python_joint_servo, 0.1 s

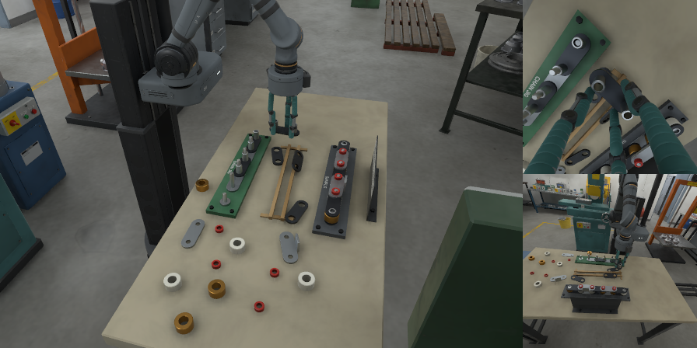R joints 63 -69 24 118 -10 44 -1, 449 -109 941, 0 1 -100, 9 100 1, 52. Torso joints 775. Base. Camera 652 -1127 1581, -21 76 -62, 97 26 -1
arm.servo_j([1.107, -1.197, 0.425, 2.061, -0.183, 0.761, -0.025])
arm.gripper.move(0.052)
torso.move(0.775)
base.move(0.000, 0.000, 0.000)

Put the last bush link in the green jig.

arm.servo_j([1.187, -1.130, 0.390, 2.108, -0.193, 0.752, 0.178])
arm.gripper.move(0.044)
